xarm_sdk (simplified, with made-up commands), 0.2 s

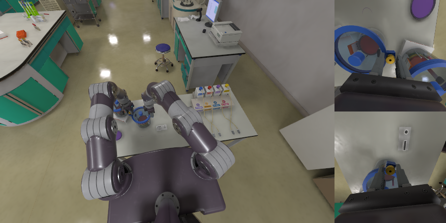R 509 39 164, 0 0 -100, -98 -18 0, 33. L 550 210 165, 1 1 -100, 40 92 1, 33. Base. Camera 13 -10 970, 52 -9 -85, -16 -99 0
right.set_servo_cartesian([509.0, 39.0, 164.4, 180.0, 0.2, -79.9])
right.set_gripper_position(296)
left.set_servo_cartesian([550.4, 210.3, 165.1, 179.5, 0.2, 156.5])
left.set_gripper_position(300)
base.move(0.0, 0.0, 0.0)

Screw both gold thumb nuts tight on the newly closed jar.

right.set_servo_cartesian([509.2, 38.8, 164.4, 179.9, 0.2, -60.5])
left.set_servo_cartesian([550.3, 210.4, 164.9, 179.8, 0.2, 173.5])
base.move(0.0, 0.1, 0.0)
